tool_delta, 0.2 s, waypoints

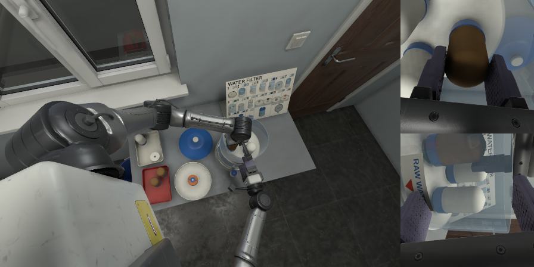R 205 787 159, -24 18 96, -4 -98 17, 94. L 161 785 258, 0 100 0, -98 0 -19, 46. Base. Head 60 69. Camera 1819, 0 93 36, 100 0 0

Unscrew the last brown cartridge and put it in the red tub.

R501494499502500499500 L500500501500500440489 B500500500 E499500
